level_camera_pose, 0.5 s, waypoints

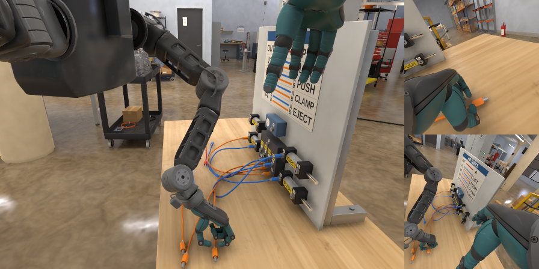R 123 62 366, -15 98 11, 60 0 80, 96, tips 15 -12 123, 21 106 124, 4 106 125, -13 107 122. L 36 559 518, 0 96 -28, -100 0 -1, 9, tips 17 -30 106, 18 -64 108, 6 -43 74, -10 -40 66. Base. Camera 575, 0 38 92, 100 0 0
R531515342485598511560500580096t500500500i500500500m500500500r500500500 L509640379500596472400500499009t500500500i500500500m500500500r500500500 B500500500

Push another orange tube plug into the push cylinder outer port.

L509644378501596472400500499009t500500501
